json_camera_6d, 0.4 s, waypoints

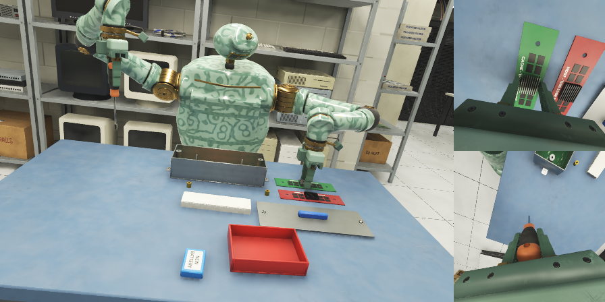R -337 -209 940, -11 93 36, 59 35 -73, 31. L 263 102 1052, -12 92 37, -1 37 -93, 39. Base. Camera 463, 12 -92 -36
{"right": {"position": [-0.337, -0.209, 0.940], "rotation": [0.797, -0.128, 0.590, 0.592, 0.350, -0.725], "gripper": 0.031}, "left": {"position": [0.263, 0.102, 1.052], "rotation": [0.993, 0.116, 0.038, -0.008, 0.372, -0.928], "gripper": 0.039}, "base": [0.000, 0.000, 0.000]}

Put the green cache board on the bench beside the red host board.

{"right": {"position": [-0.337, -0.209, 0.940], "rotation": [0.798, -0.128, 0.590, 0.592, 0.350, -0.725], "gripper": 0.000}, "left": {"position": [0.264, 0.097, 1.051], "rotation": [0.993, 0.117, 0.035, -0.011, 0.372, -0.928], "gripper": 0.050}, "base": [0.000, 0.000, 0.000]}
